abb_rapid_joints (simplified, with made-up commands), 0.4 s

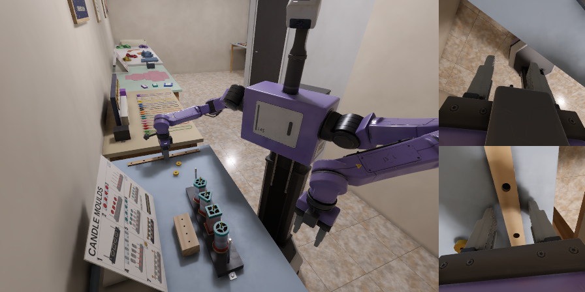R joints 135 130 41 109 26 108 -18, 291 -555 15, 0 0 -100, -42 -91 0, 49. L joints 152 61 24 128 -49 -83 69, 399 280 188, 0 0 -100, -3 -100 0, 51. Torso joints 767. Base. Camera 872 341 718, -65 -55 -52, -66 75 3
T_ROB_R: MoveAbsJ [135.2,130.3,40.9,109.2,26.0,108.0,-18.3], v10, fine, tool0;
T_ROB_R: g_MoveTo 49.5;
T_ROB_L: MoveAbsJ [152.5,61.1,24.1,127.6,-49.0,-82.8,69.1], v10, fine, tool0;
T_ROB_L: g_MoveTo 51.5;
Set_torso [766.8];
Set_base [0.0,0.0,0.0];

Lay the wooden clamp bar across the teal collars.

T_ROB_R: MoveAbsJ [134.7,130.1,41.7,109.7,26.1,108.7,-18.4], v10, fine, tool0;
T_ROB_R: g_MoveTo 0.1;
Set_base [-0.1,0.0,0.0];
